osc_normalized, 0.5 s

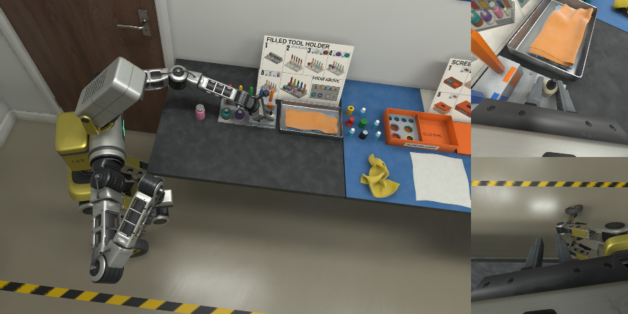R 208 -326 182, 0 0 -100, -100 7 0, 25. L 757 111 47, 73 -7 -68, -9 -100 0, 25. Base. Camera 317 -815 1387, 15 48 -87, 98 -20 6

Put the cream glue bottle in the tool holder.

[0.000, 0.000, 0.000, 0.000, 0.000, 0.000, 0.55, 0.000, 0.000, 0.000, 0.000, 0.000, 0.000, 0.24, 0.000, 0.000, 0.000]
